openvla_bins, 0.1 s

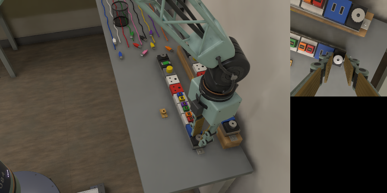R 184 129 865, -1 62 78, 45 70 -55, 32. Base. Camera 817, 1 -62 -78

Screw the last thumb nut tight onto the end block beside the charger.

128 128 127 128 110 105 56 128 128 128
